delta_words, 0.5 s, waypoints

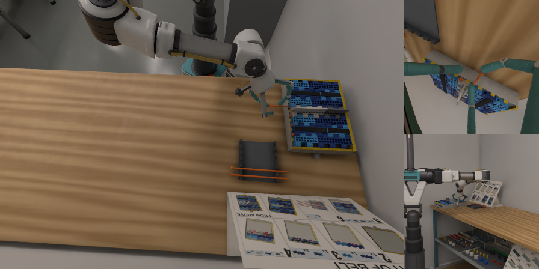R 276 643 326, 51 81 -28, 28 15 95, 39, tips 0 -26 168, 22 13 167, -23 13 168. Base. Camera 682, 0 94 34, 100 0 0

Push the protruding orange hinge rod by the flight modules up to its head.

R right 67 up 1 near 4 tipaway 0 open 1t500500500i500500501m499500500 B500500500
